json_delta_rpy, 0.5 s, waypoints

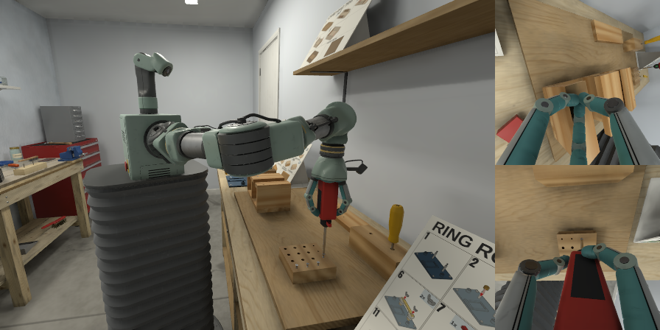R 368 -536 196, -3 4 -100, -79 -61 0, 33, tips 0 -19 144, 29 -1 143, -18 19 146. L 619 74 161, 4 -72 -70, 4 -70 72, 0, tips 0 10 146, 5 -2 144, -8 -1 145. Base. Camera -116 -954 462, 49 84 -22, 86 -50 -1

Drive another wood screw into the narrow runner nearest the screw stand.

{"right": {"position": {"x": 0.6, "y": 0.6, "z": 47.4}, "rotation": {"roll": 0.1, "pitch": 0.3, "yaw": 0.0}, "grip": 0.13, "thumb": {"thumb_x": 0.0, "thumb_y": 35.0, "thumb_z": -26.8}, "index": {"index_x": -48.0, "index_y": -11.0, "index_z": -36.0}, "middle": {"middle_x": 42.6, "middle_y": -31.7, "middle_z": -46.0}}, "left": {"position": {"x": -0.1, "y": 0.3, "z": -3.6}, "rotation": {"roll": -0.2, "pitch": 0.1, "yaw": -0.4}, "thumb": {"thumb_x": 0.0, "thumb_y": -3.9, "thumb_z": -1.8}, "index": {"index_x": 0.0, "index_y": -2.0, "index_z": 1.0}, "middle": {"middle_x": 3.3, "middle_y": -0.3, "middle_z": -1.8}}, "base": {"forward": 0.1, "left": -0.2, "turn_left": 0.0}}
